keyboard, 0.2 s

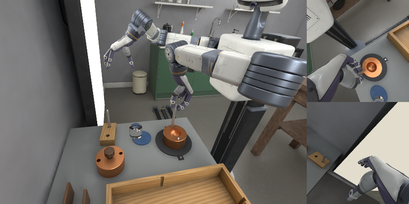R -143 256 709, 0 100 0, -97 0 -23, 96, tips 15 -12 123, 21 106 124, 4 106 125, -13 107 122, -28 104 102. L 118 357 538, -38 90 -21, -88 -42 -24, 16, tips 15 -32 124, 24 -62 125, 6 -63 125, -10 -42 60, -22 -40 54. Camera 529, 4 54 84, 100 -7 0

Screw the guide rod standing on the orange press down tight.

L> q25 index -1 -1 0 ring 0 2 2 little 0 0 3
